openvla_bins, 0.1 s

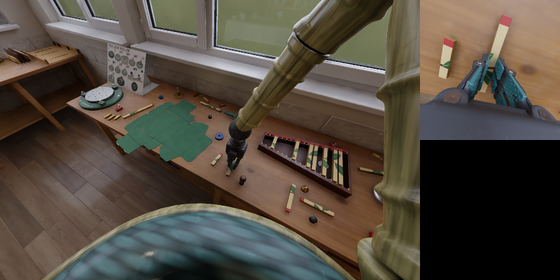R 116 112 743, 1 66 75, 88 35 -32, 16. Base. Head 15 49. Camera 1393, 0 -65 -76

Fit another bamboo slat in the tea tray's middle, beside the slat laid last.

128 127 127 128 128 128 22 128 128 128 128 128
